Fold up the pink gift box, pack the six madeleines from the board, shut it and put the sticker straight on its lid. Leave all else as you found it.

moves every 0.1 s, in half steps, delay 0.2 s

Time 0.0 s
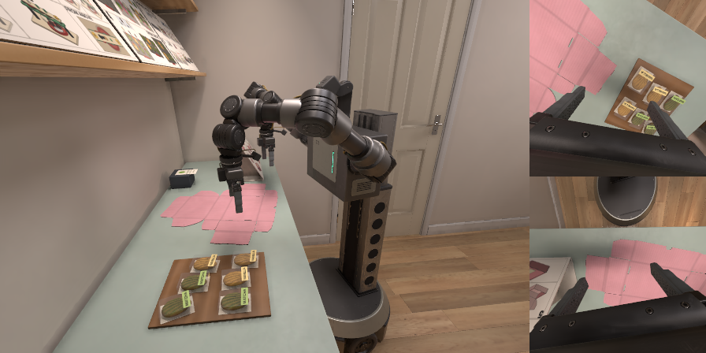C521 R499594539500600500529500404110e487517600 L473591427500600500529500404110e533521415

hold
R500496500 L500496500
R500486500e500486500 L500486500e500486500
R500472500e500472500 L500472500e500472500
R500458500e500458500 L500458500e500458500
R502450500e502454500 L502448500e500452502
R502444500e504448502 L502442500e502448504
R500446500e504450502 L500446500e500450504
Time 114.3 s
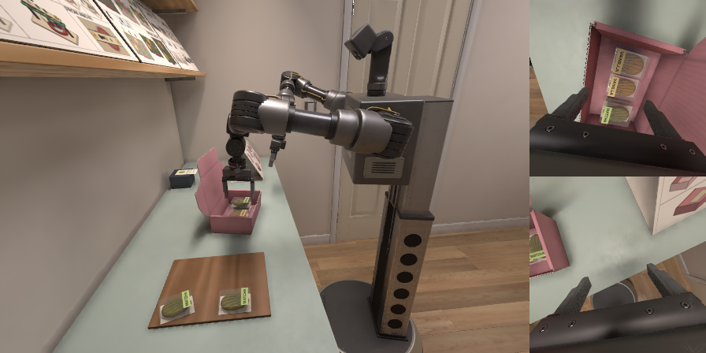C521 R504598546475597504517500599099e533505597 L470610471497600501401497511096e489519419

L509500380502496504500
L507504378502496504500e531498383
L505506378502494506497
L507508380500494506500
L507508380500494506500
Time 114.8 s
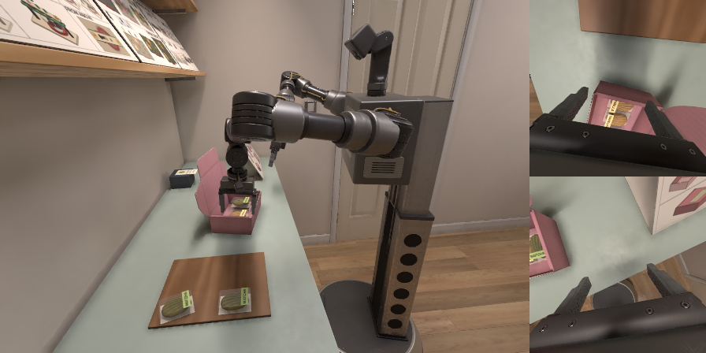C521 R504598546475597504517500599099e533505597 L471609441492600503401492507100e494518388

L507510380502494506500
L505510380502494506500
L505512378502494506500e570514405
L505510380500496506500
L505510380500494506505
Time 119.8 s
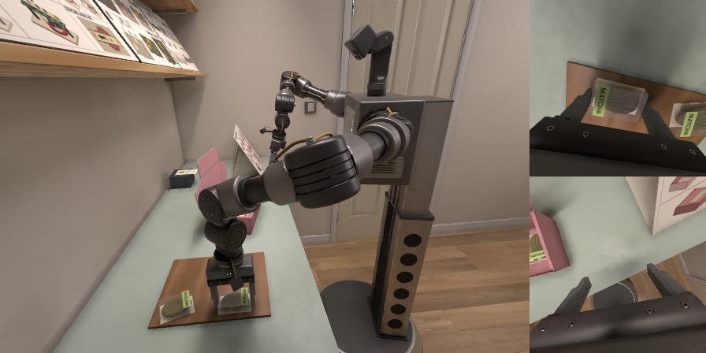C521 R504598546475597505517500599099e533505597 L475632368500600500400500491081e522533343

L498472500502500508500
L496446506503500516500
L495436532503500516500
L495448564502502510500
L490462595502504504500
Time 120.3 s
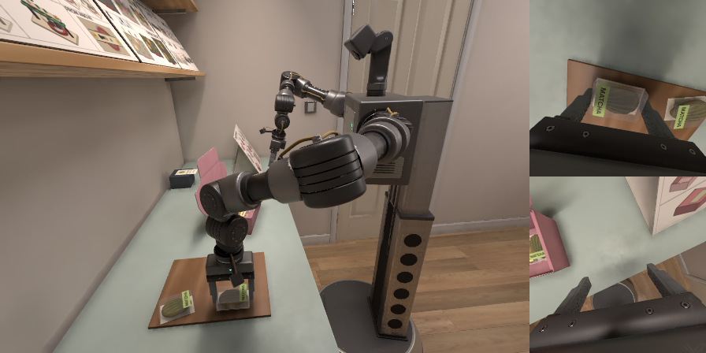C521 R504598546475597505517500599099e532505597 L474627368495600501401495491081e525532340

L487472609500506500500
L487478615498508496500
L489480613498508496500e431474571
L493480614500508496500
L493478616500508496500
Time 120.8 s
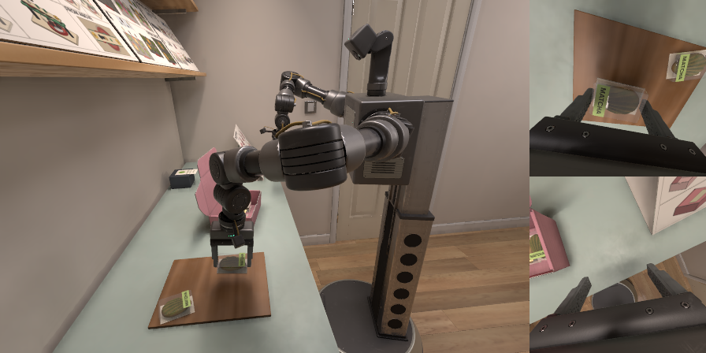C521 R504598546475597505517500599099e533505597 L472618390491600502401492494081e517528348

L491478615500508496500
L489480613500508496500
L489480615500508498500e450480592
L491482616500508498500e452482602
L491484617500508498500e459480606
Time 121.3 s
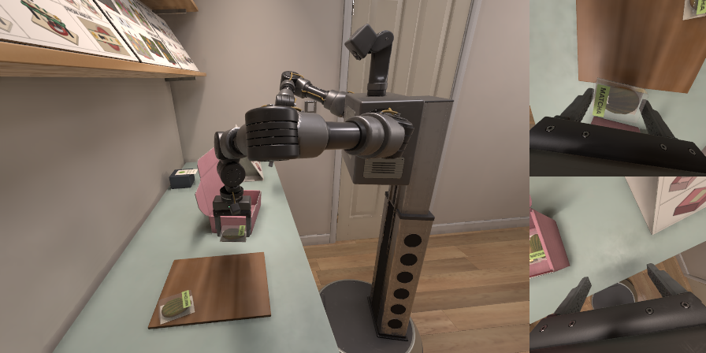C521 R504598546475597505517500599099e532505597 L470613418495600501400495501081e502523368

L491488616500508496500e465476614
L489492615500508496500e471478617
L489496615500508498500e477488615
L491502613500506498500
L491506615500506498500
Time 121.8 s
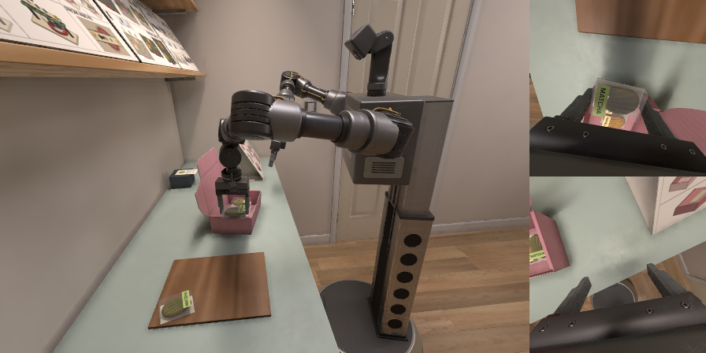C521 R504598546475597505517500599099e532505597 L468609447498600501400498508081e492517395

L491510615500506498500
L491512609500506498500
L495508572
hold
L500500500
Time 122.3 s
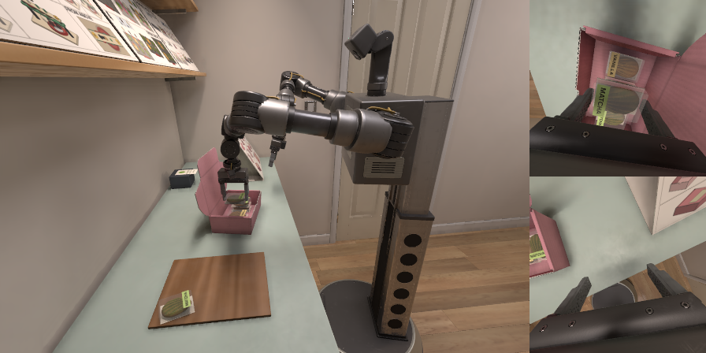C521 R504598546475597505517500599099e532505597 L465611475501600500401501513081e489520423

hold
hold
hold
hold
L500500502
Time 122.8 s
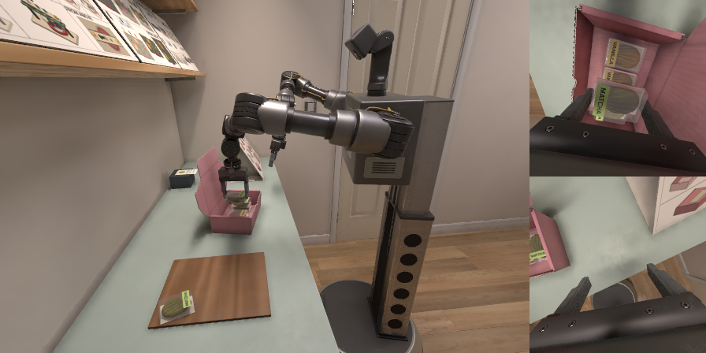C521 R504598546475597505517500599099e532505597 L465612478500600500401500514081e490521427

hold
hold
hold
hold
L500524498498500500500
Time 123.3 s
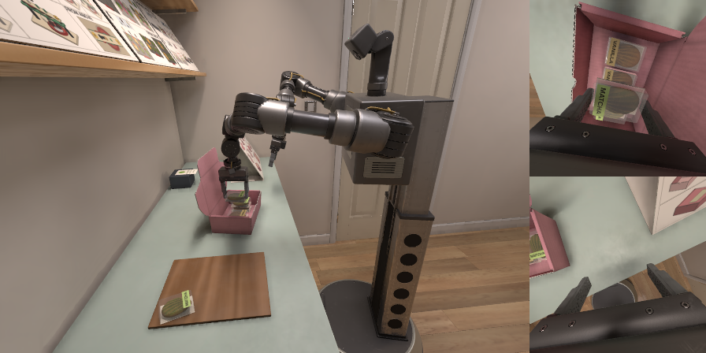C521 R504598546475597505517500599099e532505597 L465612479500600500401500514081e490521427

L502548496
L502564496
L500558498500498502500e496534506
L500546500e498524508
L500534500500500502515
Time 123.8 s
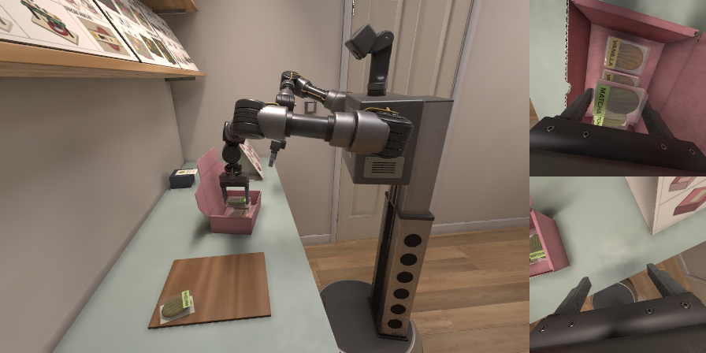C521 R505598546475597505517500599099e532505597 L465619478501600499401501514081e489526428

L500518500
hold
hold
hold
hold
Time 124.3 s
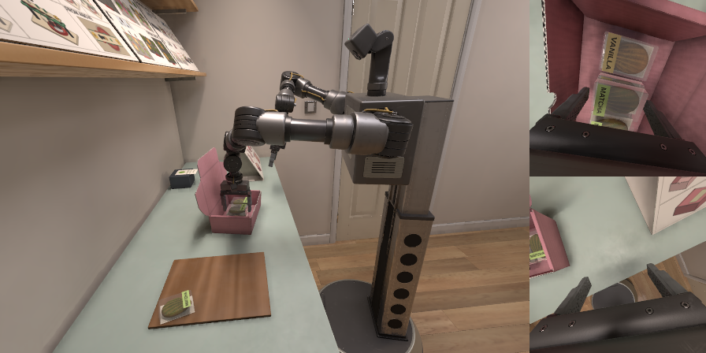C521 R504598546475597505517500599099e532505597 L465627478500600499401500513096e489530429

hold
hold
L500500498
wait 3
L502460500
L502424496
L503412474500498500500
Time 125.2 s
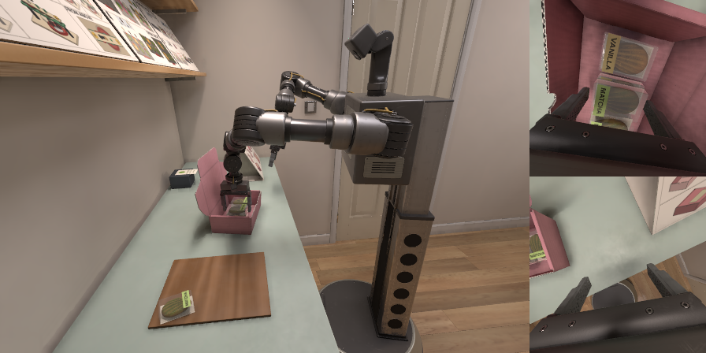C521 R504598546475597505517500599099e532505597 L465627478500600499401500514096e489530429

L508430444500496500500
L506456410500492502500
L501474388500488504500e507474390
L493488376500486506500e513482385
L487492376500484506500e519486387
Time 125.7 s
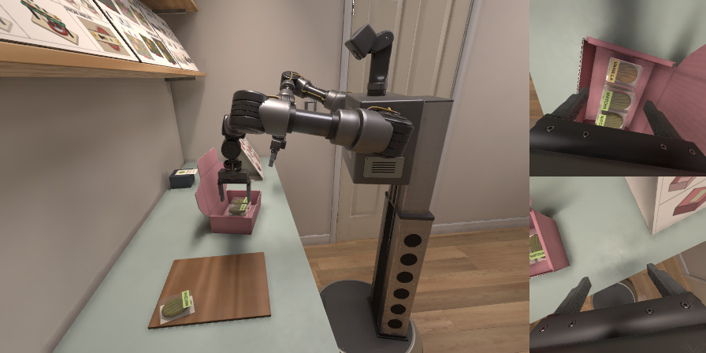C521 R505598547474597504517500599099e533505597 L466610466498600499400498510096e489519416

L481496377500482506500
L475500381500482506500
L469504379500484506500
L465508379500484506504
L463510382500484508500e531508425
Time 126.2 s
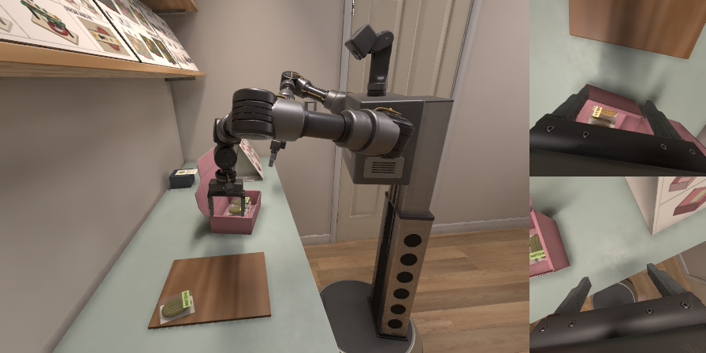C521 R505598546474597504517500599099e533505597 L462609436493600500400493495096e494517389

L461510382498482508503e531506433
L459510384498482508500e529508441
L459510384500482508500
L457512384500484508500
L457512382500484508500
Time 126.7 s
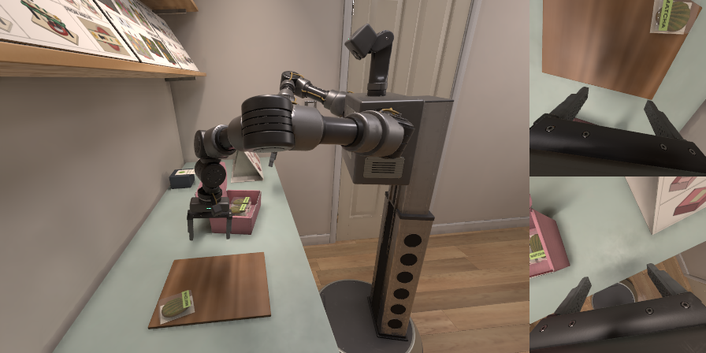C521 R505598546474597504517500599099e533505597 L452611406487599498403487481099e501519370

L459512384500482508500
L459512386500482506500
L459514388500486504500
L463522397500490500500
L481538433501494484500
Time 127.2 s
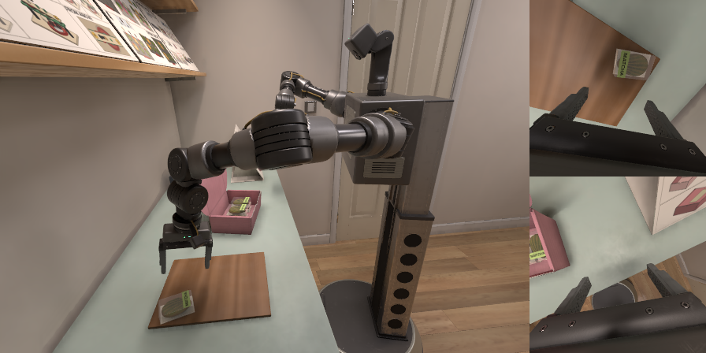C521 R505598546474597505517500599099e532505597 L441614377482598497407482467099e507524359

L497554468505498468500
L502548496505500468500
hold
hold
L504498500500500500500
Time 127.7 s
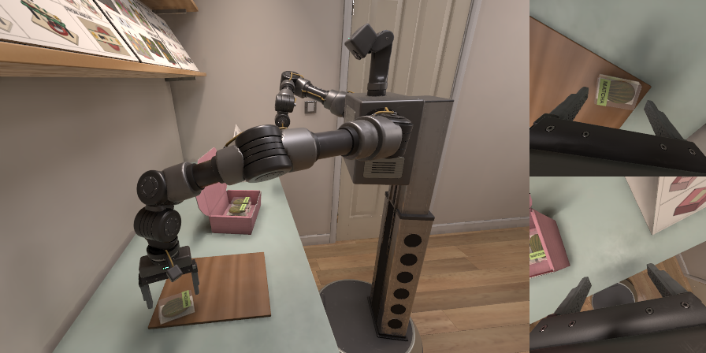C521 R504598546475597505517500599099e532505597 L438624365500600500407499464099e498534372

hold
hold
hold
hold
hold
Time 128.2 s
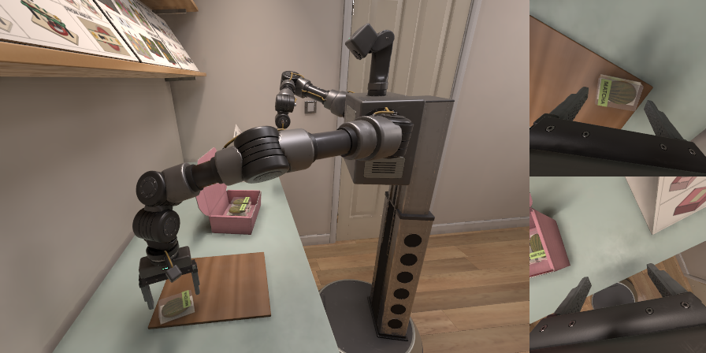C521 R504598546474597505517500599099e532505597 L438624365500600499407500464099e497535374

hold
L500500502
hold
hold
hold
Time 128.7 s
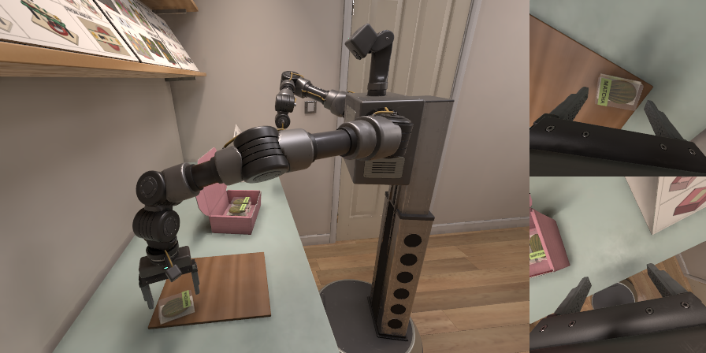C521 R505598546474597505517500599099e532505597 L438624366500600499407500464099e497535374

L502514496500496500500
L502530492502494500500e496534506
L500538494e495544512
L500536498e496534508
L500522500
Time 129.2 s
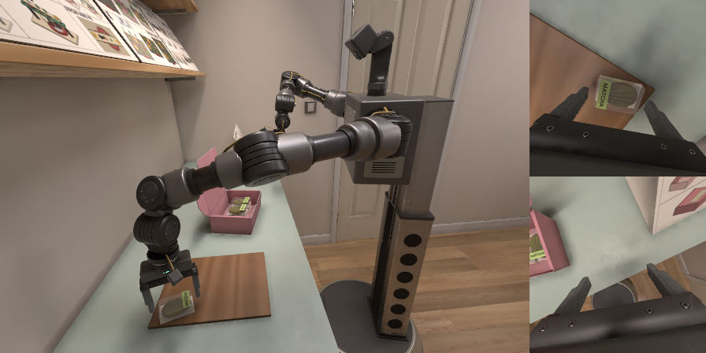C521 R505598546474597505517500599099e532505597 L438628365500600500408500461099e497538375

hold
hold
L500498500500500500476
hold
hold
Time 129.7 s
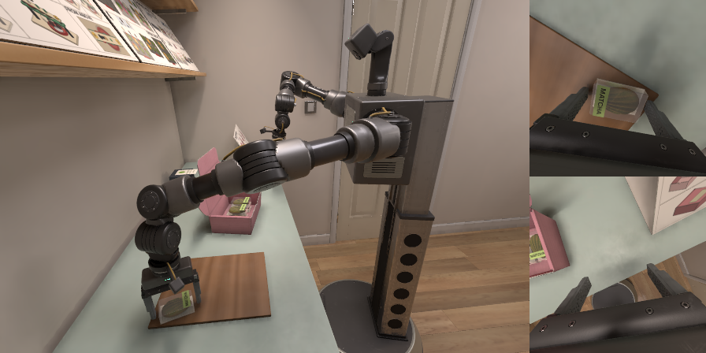C521 R505598546474597505517500599099e532505597 L438632365500600500408500461099e496543376

hold
hold
hold
L500500500500500500493
L500500500500500500504
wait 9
L500474498498500508500
L500448504497500516500
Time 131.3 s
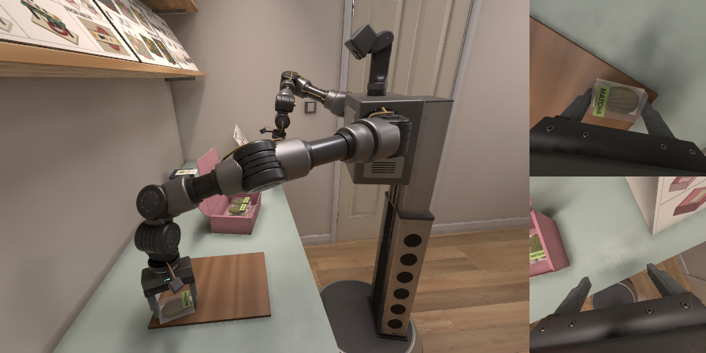C521 R504598546475597505517500599099e532505597 L438632365500600500408501461081e496543377

L507434530497502516500
L519446561498506510500
L528462591500512504500e517466477
L533474607500516498500e504472498
L535480613500518496500e493478514
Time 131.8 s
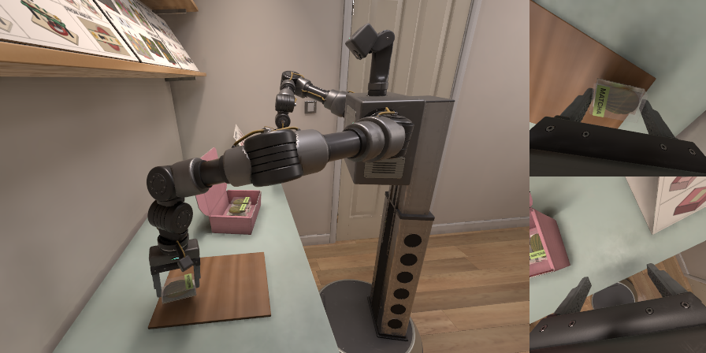C521 R505598546474597505517500599099e532505597 L440621372490600498407490464081e503534364

L537480612500518494500
L537478610502518494500
L537478612502520494500e478470543
L535480615500520496500e478466547
L537480612500520496500e474470557
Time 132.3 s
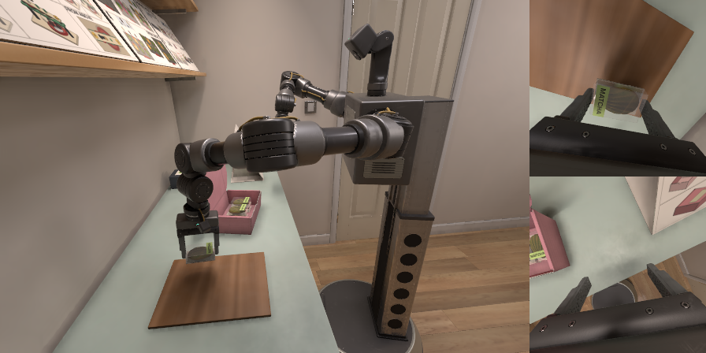C521 R504598546475597505517500599099e533505597 L449615399493600499403493478081e502528367

L537482612500518496500e475476561
L535480611500518494500e475470569
L533482613500520496500e475470577
L533484613502520496500
L529488615502520496500
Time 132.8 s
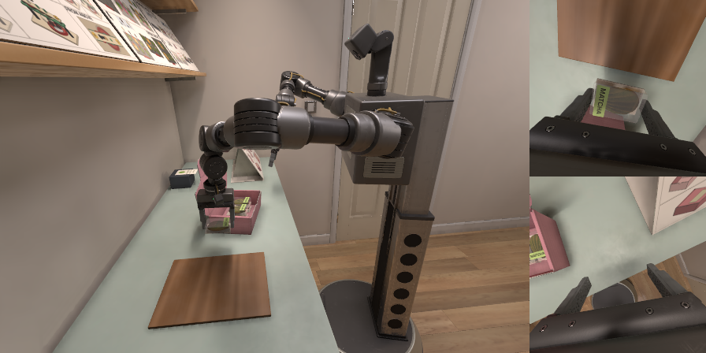C521 R504598546475597505517500599099e532505597 L457610427496600499400496494081e496521381

L525494615500520494500
L515510615500518496500
L505522608500514498500
L501520572502510498500e491508568
Le497500530
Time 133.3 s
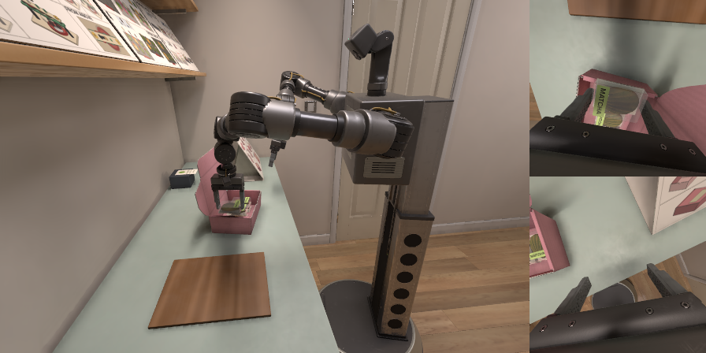C521 R505598546475597505517500599099e532505597 L463610455500600500401500511081e490519402

hold
hold
hold
hold
hold
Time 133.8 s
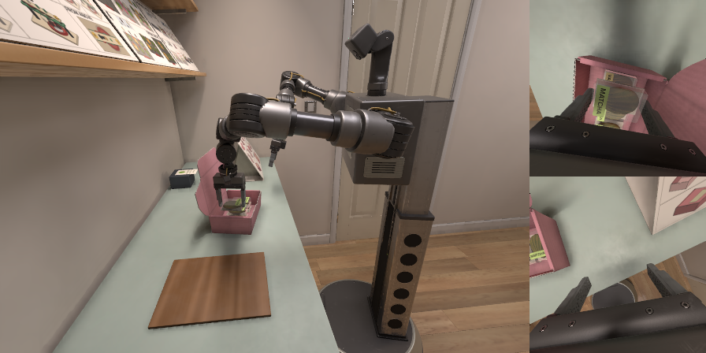C521 R505598546474597505517500599099e532505597 L463612461500600501401500514081e489520411

L498500502
hold
hold
hold
hold
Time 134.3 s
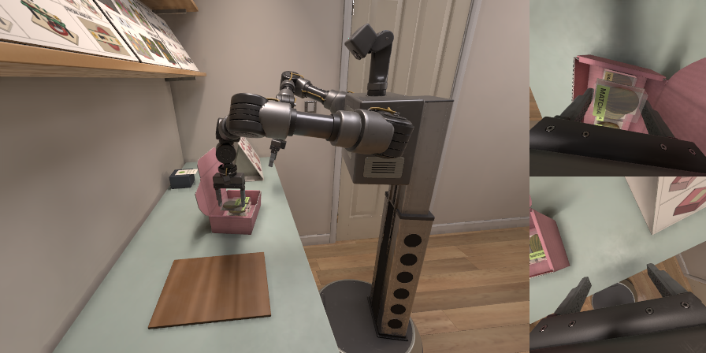C521 R504598546475597505517500599099e532505597 L463612462500600501401500514081e489520411

L500524500498498500500
L500550498
L500564498
L498556500500500502500
L500546502
L502534500500500500515
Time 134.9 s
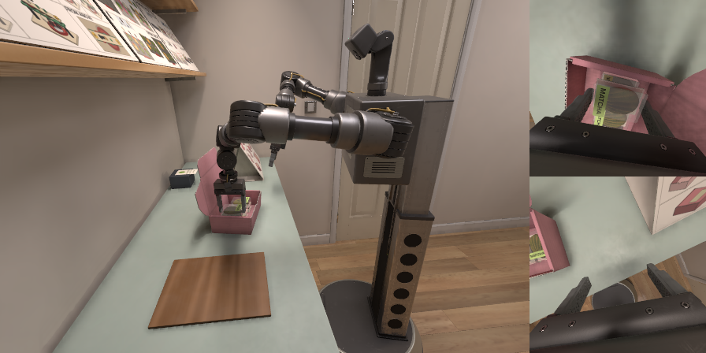C521 R505598546475597505517500599099e532505597 L463619461501600499401501513081e488525412

L502518500500500500500
hold
hold
hold
hold
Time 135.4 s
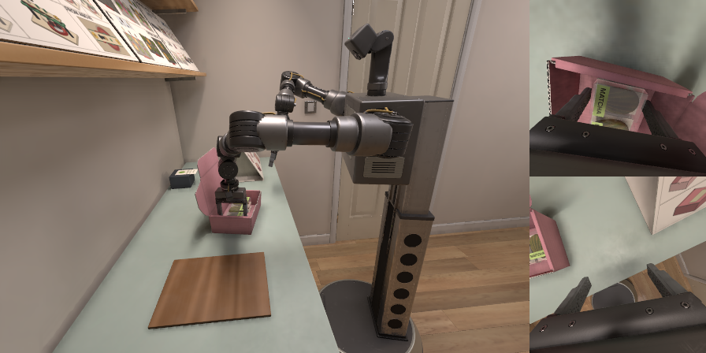C521 R504598546475597505517500599099e532505597 L463627461500600499401500513096e488531413

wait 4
L500498498
hold
hold
hold
R471476477504486500488 L500464500
R444454454508472502476e484462449 L500430500498502500494
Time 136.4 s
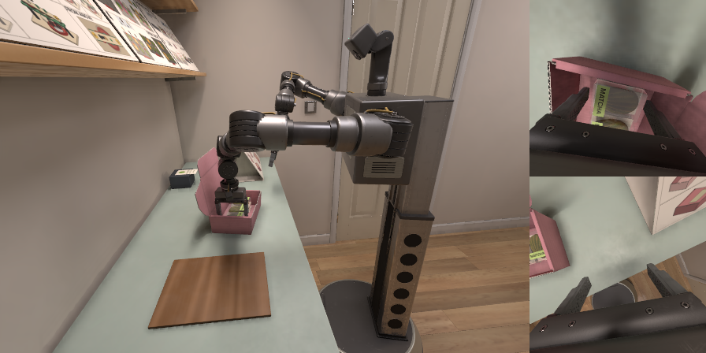C521 R504598546475597505517500599099e532505597 L463627461500600499401500513096e488530413

R425438439512464501500 L496412498494516502500
R427438439512464501464 L496426492488532505484
R427438441512464501500 L490444490482552507500e511440534
R425440443512462501481 L488460493476566509490e512448544
R425440443512462501500 L484470495474576511500e514452545
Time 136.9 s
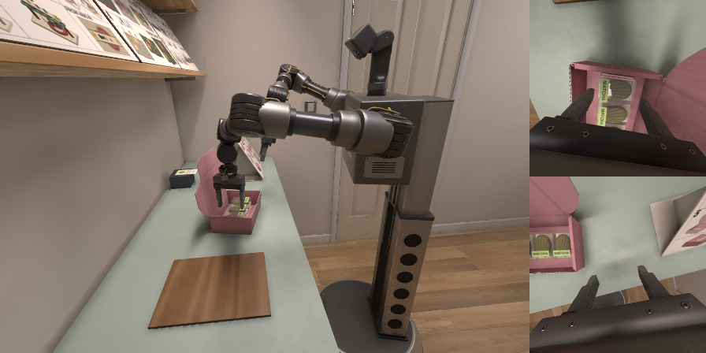C521 R490586535473596506493492599063e529498585 L462611460497600495404499527080e489520413

R425440441510462502488 L484472491472576511490
R427440439510464502500 L481470489472574511500
R427440439512464503488 L484470493472576511490
R425442441512462503500 L482470495474576511500
R423444441512462503487 L482470495474576511490
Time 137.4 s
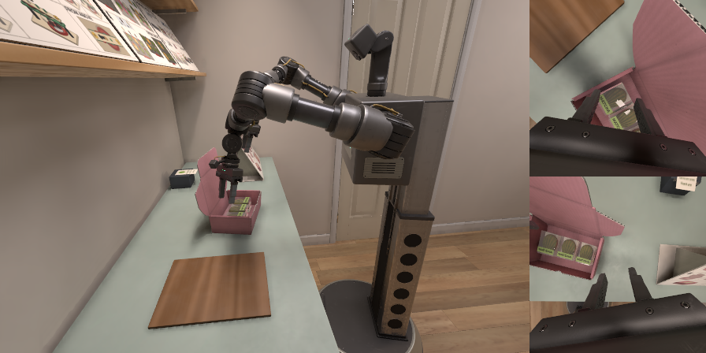C521 R472572521471595506462483591031e526491567 L458603458480596480438504579053e492509423

R421450441512462501500 L482470497474574511500
R417456438512462501487 L482470497472576511491e516460503
R411474438512462501500 L482470497472576511500e511470487
R413490444510464504500 L482468499474576511490e505484470
R442500462508474504500 L484472499474574511500
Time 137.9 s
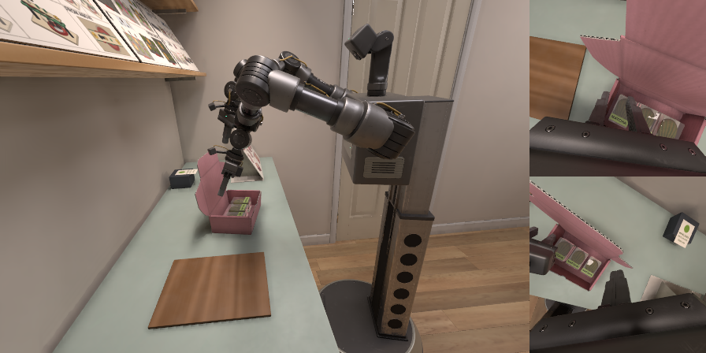C521 R452559506468595506436474572000e524488543 L454596458457588479497522598030e496500425

R473500485 L482470501474574511490e504486454
L486470503474576511500e501498438
R502500506 L488468507474576511490e499508424
L488472503474576511500
L486474501474572511500
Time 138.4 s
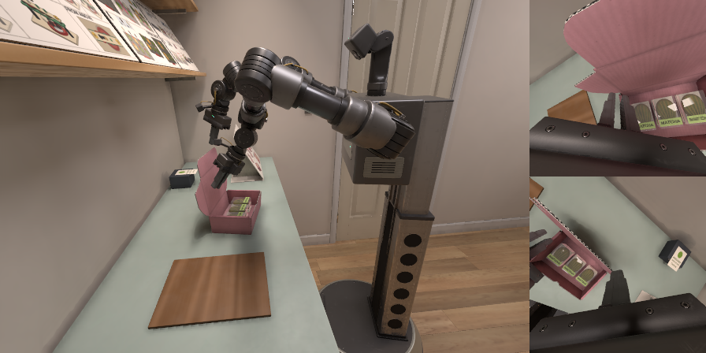C521 R442559500466594505426470560000e522494525 L450589458440580495552544574004e497496415

L490482498484546507500
L496492502492520504500
L500498504
L502500504500500500500
hold
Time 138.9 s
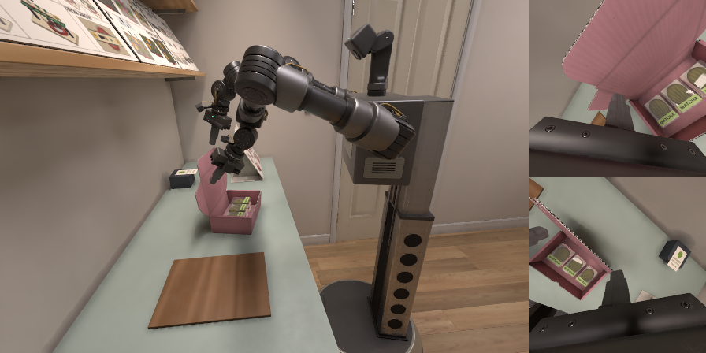C521 R442559499466594505426470561000e522494526 L447584458436576509572556541000e498497401

hold
hold
R502498496 L500500498
R504498498
hold
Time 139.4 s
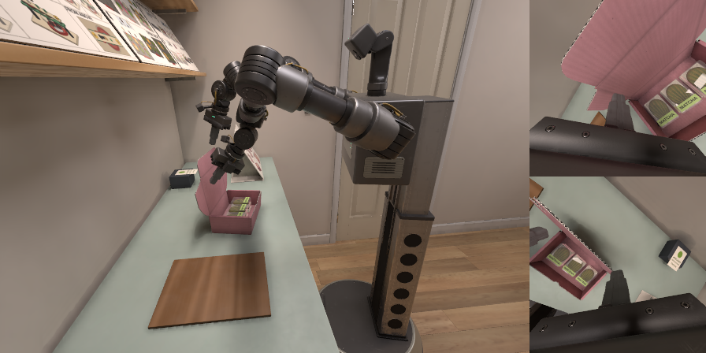C521 R442559500466594505426470561000e522494526 L448584458436576509572556541000e498497401

hold
hold
R496514500498500498500 L482502505
R492526502 L464502510498502498500
R492530504 L464504510
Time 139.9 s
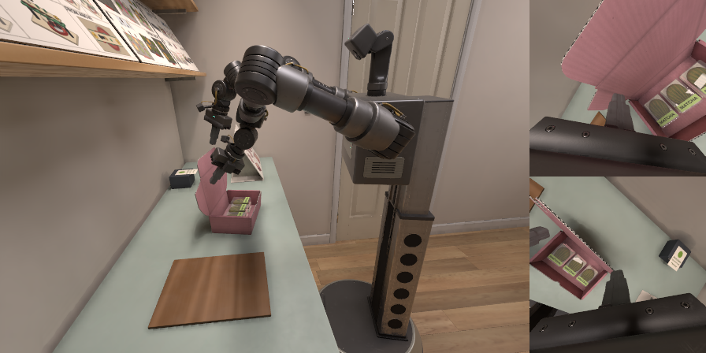C521 R443559499466594505426470561000e522494526 L447584458436576509572556541000e498497401

R498522502 L476504505
R514512497 L490502500
R530510497
R536514494
R536518494 L502498500
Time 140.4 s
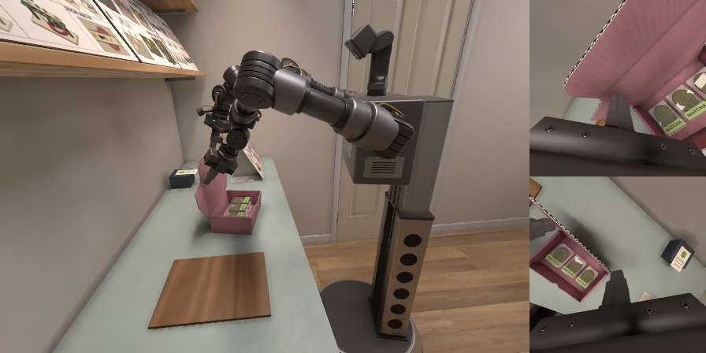C521 R443563500466594505427470561000e521495527 L441585459437577509573555540000e497499402

R540526494 L520498497
R546536494 L544496494
R548552494 L566494491
R544566496 L578494491e516466503
R532574499 L578494491
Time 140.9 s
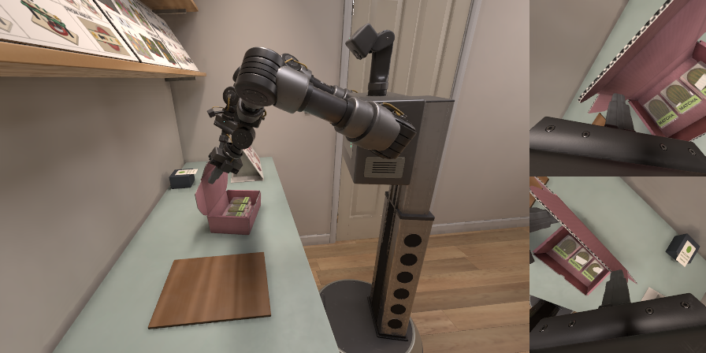C521 R454565498466594505427470561000e522491535 L448584458436577509573556540000e498498401

R522574499 L573490487
R510572504 L549472476
R498562506e486530505 L522450461
R488554509 L500432460
R484544507 L487420469
